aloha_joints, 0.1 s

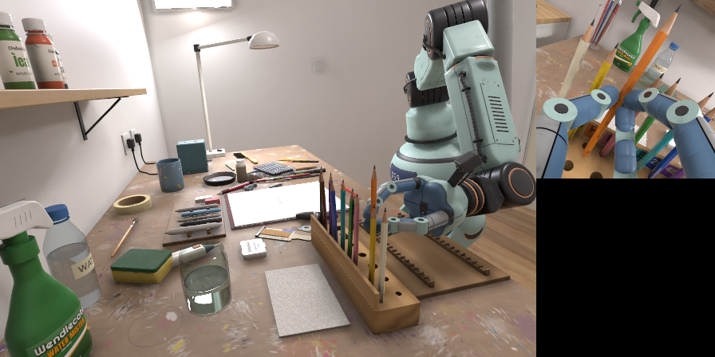R joints -62 59 85 54 -78 60, 456 544 129, 99 14 -1, 14 -99 -1, 4, tips 0 -15 149, 7 3 146, -6 3 146. Torso joints 194. Base. Camera 669 903 328, -16 -94 -30, -98 19 -7
[-1.086, 1.037, 1.479, 0.948, -1.369, 1.054, 0.03, 0.000, -0.015, 0.149, 0.007, 0.003, 0.146, -0.006, 0.003, 0.146, 0.194, 0.000, 0.000, 0.000]

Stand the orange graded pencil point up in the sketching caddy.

[-1.077, 1.046, 1.462, 0.938, -1.366, 1.058, 0.00, 0.000, -0.005, 0.145, 0.001, -0.004, 0.141, -0.001, -0.004, 0.141, 0.194, 0.000, 0.000, 0.000]
